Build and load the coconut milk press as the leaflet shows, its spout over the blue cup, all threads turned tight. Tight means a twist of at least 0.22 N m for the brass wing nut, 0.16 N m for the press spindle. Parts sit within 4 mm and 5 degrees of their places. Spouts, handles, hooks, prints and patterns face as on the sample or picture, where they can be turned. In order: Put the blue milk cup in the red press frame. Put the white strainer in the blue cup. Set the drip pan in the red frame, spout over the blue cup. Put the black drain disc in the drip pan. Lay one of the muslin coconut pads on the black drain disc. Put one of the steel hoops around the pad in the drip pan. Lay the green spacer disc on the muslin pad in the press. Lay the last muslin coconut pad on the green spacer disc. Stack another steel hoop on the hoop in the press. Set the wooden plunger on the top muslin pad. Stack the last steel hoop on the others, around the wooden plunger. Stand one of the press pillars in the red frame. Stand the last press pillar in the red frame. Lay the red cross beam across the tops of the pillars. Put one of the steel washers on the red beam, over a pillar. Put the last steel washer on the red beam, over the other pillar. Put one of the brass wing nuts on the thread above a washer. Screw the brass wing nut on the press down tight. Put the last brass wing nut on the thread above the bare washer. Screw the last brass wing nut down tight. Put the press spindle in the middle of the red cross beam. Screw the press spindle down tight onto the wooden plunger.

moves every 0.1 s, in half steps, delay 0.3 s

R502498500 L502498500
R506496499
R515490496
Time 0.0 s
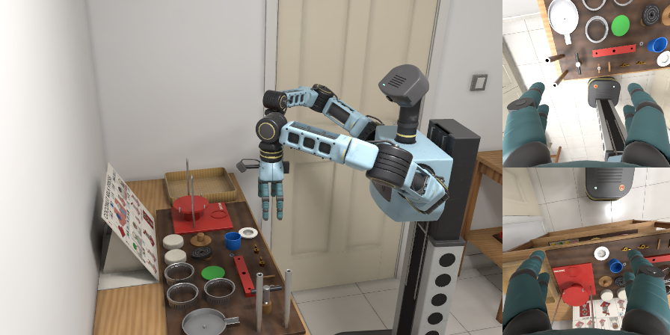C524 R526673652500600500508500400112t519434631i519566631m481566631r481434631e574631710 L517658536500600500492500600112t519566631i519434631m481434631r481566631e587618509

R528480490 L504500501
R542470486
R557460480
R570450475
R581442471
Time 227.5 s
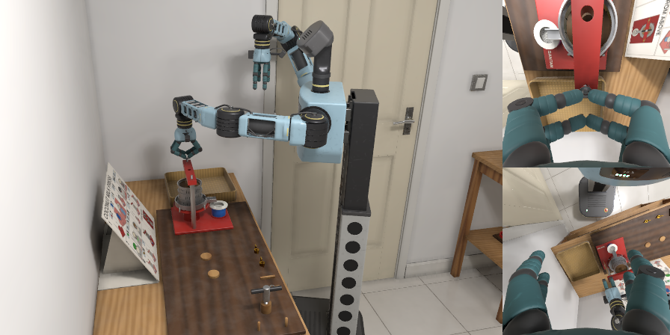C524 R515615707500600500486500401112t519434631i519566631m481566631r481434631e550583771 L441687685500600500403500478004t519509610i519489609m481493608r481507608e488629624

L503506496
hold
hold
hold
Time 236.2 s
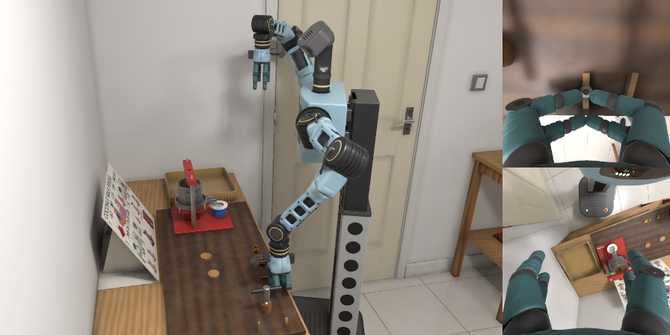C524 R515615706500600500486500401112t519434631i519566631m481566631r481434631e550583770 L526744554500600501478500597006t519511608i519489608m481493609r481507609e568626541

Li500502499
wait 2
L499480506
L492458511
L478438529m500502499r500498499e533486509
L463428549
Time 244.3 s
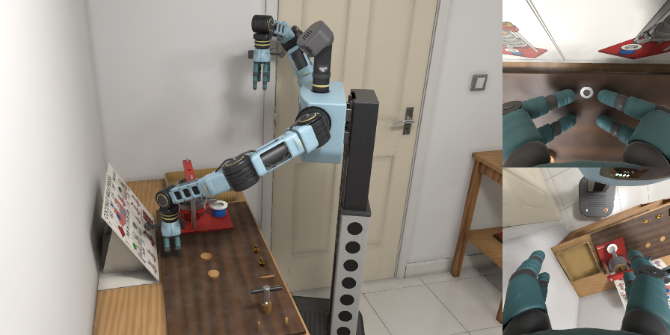C524 R515615707500600500486500401112t519434631i519566631m481566631r481434631e550583771 L435745607500600499478501597023t519520609i519480609m481480609r481520609e497655580

Lt500495500i500505500m500505500r500495500
Lt500495500i500505500m500505500r500495500
Lt500495500i500505500m500505500r500495500
Lt500495500i500505500m500505500r500495500
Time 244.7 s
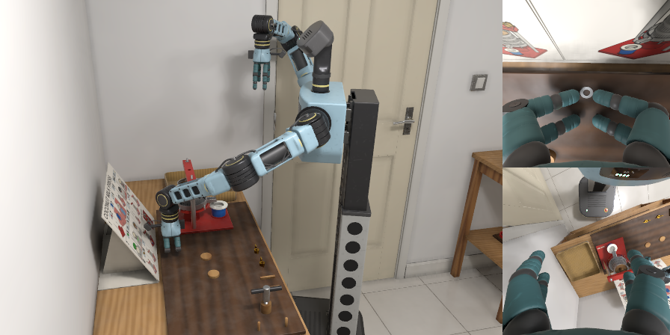C524 R515615707500600500486500401112t519434631i519566631m481566631r481434631e550583771 L435745607500600499478501597011t519513609i519486609m481486609r481514609e497655580

Lt500495500i500505500m500505500r500495500
L502500500t500500499i500500499m500505500r500495500
L502502500i500500499m500504500r500495500
Lt500497498i500504497m500501499r500499499
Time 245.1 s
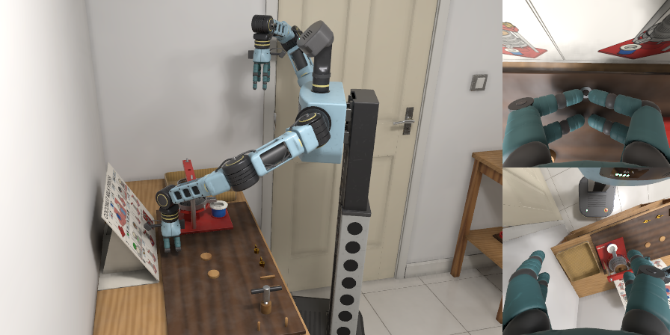C524 R515615707500600500486500401112t519434631i519566631m481566631r481434631e550583771 L435745607500600499478501597004t519510610i519489610m481492609r481509609e497655580

hold
Lt500497499r500500498
hold
hold
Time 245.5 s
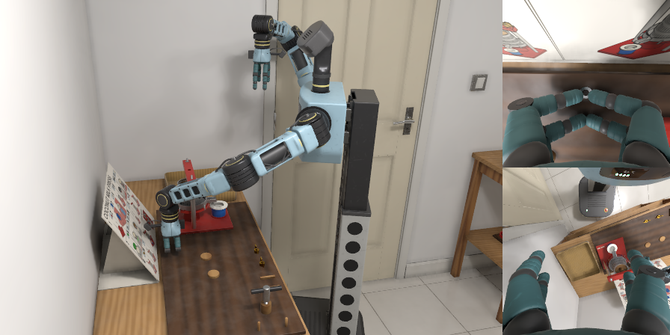C524 R515615707500600500486500401112t519434631i519566631m481566631r481434631e550583771 L435745607500600499478501597005t519509610i519489610m481493609r481507609e497655580

hold
L504476503
L507450507
L510414514
L516388516
L518368519
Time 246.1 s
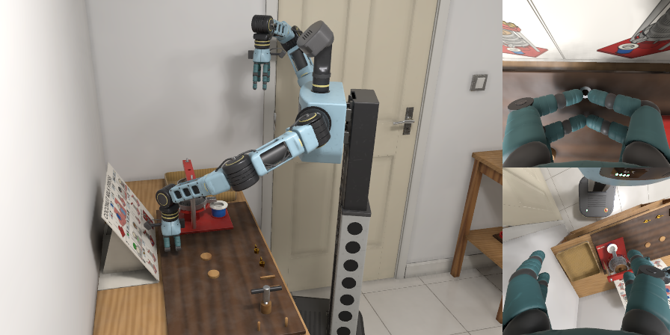C524 R515615707500600500486500401112t519434631i519566631m481566631r481434631e550583771 L435740608500600499478501597004t519509610i519489610m481493608r481507608e497653578

L517360521
L517356523502502498500
L517356525
L522358531
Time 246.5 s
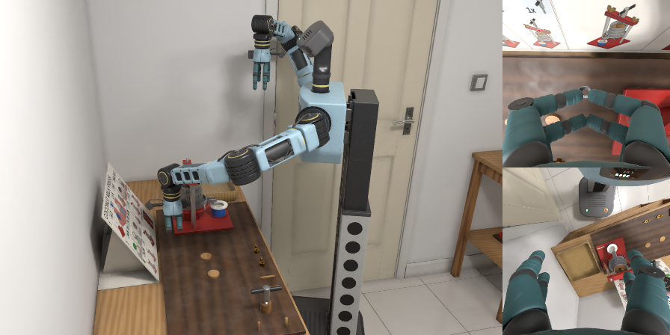C524 R515615706500600500486500401112t519434631i519566631m481566631r481434631e550583771 L437720611499600499478500597004t519509610i519489610m481493608r481507608e499644570

L527366538
L541386556
L552410576
L564442594e481476524
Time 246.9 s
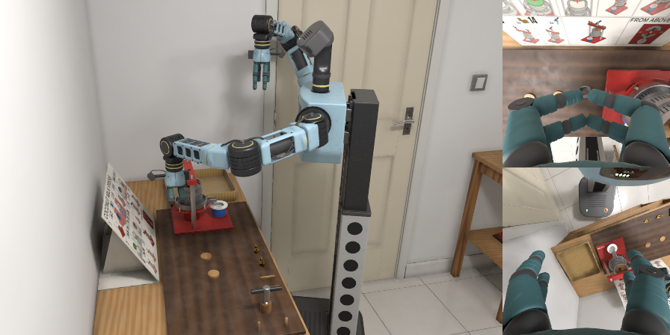C524 R515615706500600500486500401112t519434631i519566631m481566631r481434631e550583771 L441695616499600501478499598004t519509610i519489610m481493608r481507608e500635567

L567470600
L561492587
L547502567
L529502540
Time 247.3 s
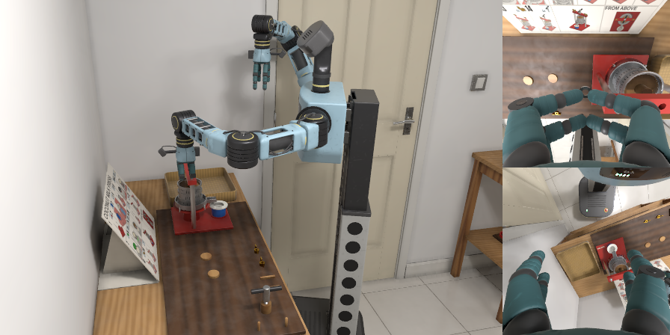C524 R515615707500600500486500401112t519434631i519566631m481566631r481434631e550583771 L452683633499600500478500598004t519509610i519489610m481493608r481507608e498631570

hold
hold
hold
hold
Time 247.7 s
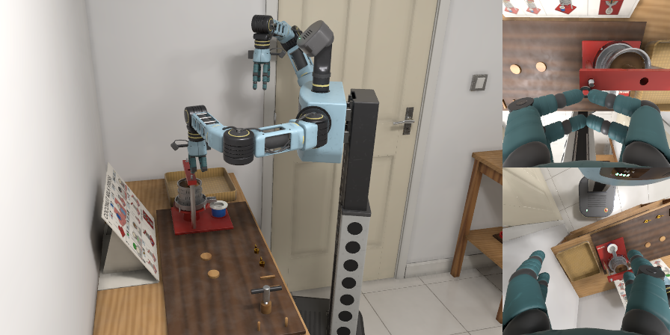C524 R515615707500600500486500401112t519434631i519566631m481566631r481434631e550583771 L457683640500600500478500598004t519509610i519489610m481493608r481507608e495631574

hold
L502500500
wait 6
L502498498
hold
hold
hold
L502502500
L500506502
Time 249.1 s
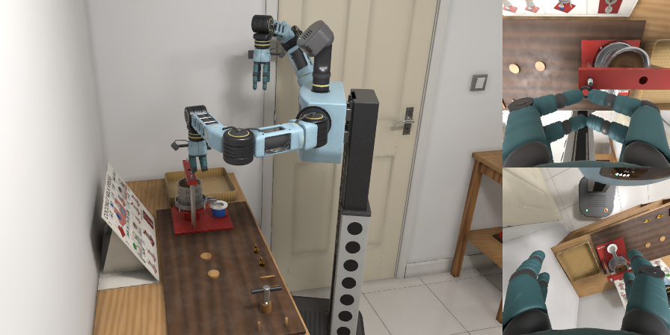C524 R515615707500600500486500401112t519434631i519566631m481566631r481434631e550583771 L457683640500600500478500598004t519509610i519489610m481493608r481507608e496631574

L497510506
L497512508
L497510508
L497508506
hold
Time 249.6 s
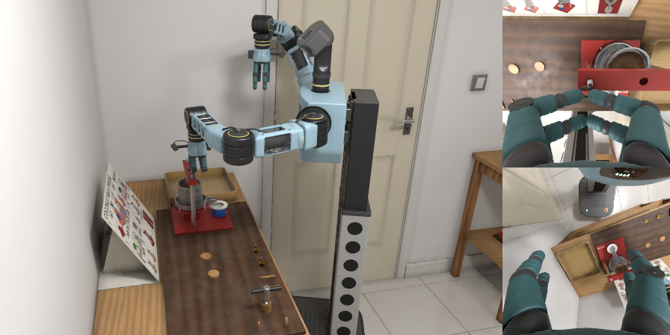C524 R515615707500600500486500401112t519434631i519566631m481566631r481434631e550583771 L456684641500600500478500598004t519509610i519489610m481493608r481507608e495631575

hold
hold
hold
hold
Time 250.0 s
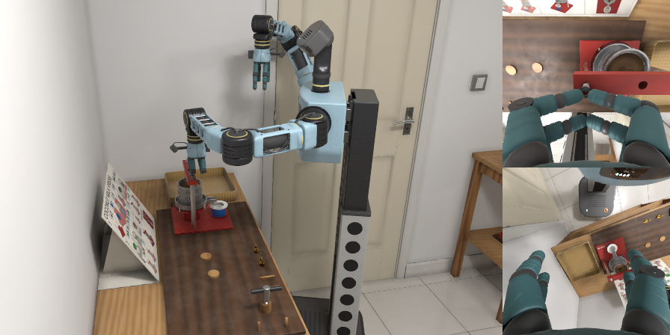C524 R515615707500600500486500401112t519434631i519566631m481566631r481434631e550583771 L456686641500600500479500598004t519509610i519489610m481493608r481507608e495632575

L502500500
L502502500
L502504498
L502504498
L502504498
L502504500
L502504500
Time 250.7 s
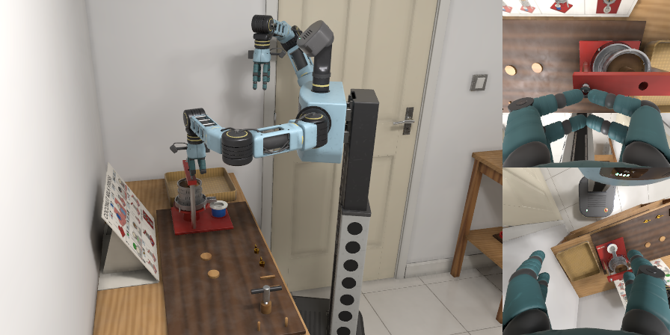C524 R515615707500600500486500401112t519434631i519566631m481566631r481434631e550583771 L456686641500600500478500598004t519509610i519489610m481493608r481507608e495632575

L502508500
L502508498
L504508499
L504506499
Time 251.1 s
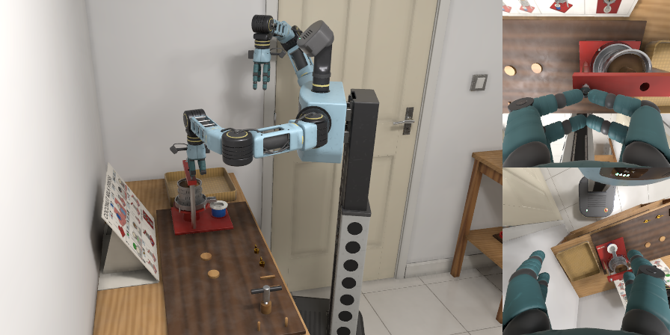C524 R515615707500600500486500401112t519434631i519566631m481566631r481434631e550583771 L456687642500600500479500598004t519509610i519489610m481493608r481507608e495633575

hold
L502502498
hold
hold
